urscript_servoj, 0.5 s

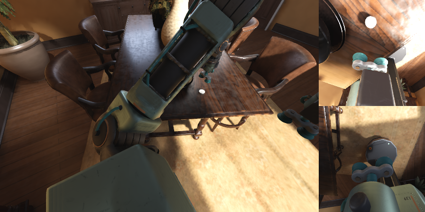R joints 147 -6 63 84 62 -59 2, 456 51 1236, 0 0 -100, 0 -100 0, 40. L joints 133 2 -38 88 -38 -45 -1, 561 435 1068, -2 0 -100, 0 -100 0, 40. Torso joints 710. Camera 86 67 1512, 30 55 -78, 88 -48 0
servoj([2.5575, -0.1091, 1.0999, 1.4661, 1.0753, -1.0338, 0.0318]) # right
rq_move(0) # right
servoj([2.3150, 0.0293, -0.6642, 1.5407, -0.6580, -0.7838, -0.0121]) # left
rq_move(0) # left
set_torso([0.710])

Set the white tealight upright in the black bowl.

servoj([2.5579, -0.1081, 1.1003, 1.4672, 1.0755, -1.0343, 0.0319]) # right
servoj([2.1357, 0.0680, -0.5767, 1.4028, -0.6019, -0.7129, 0.0326]) # left
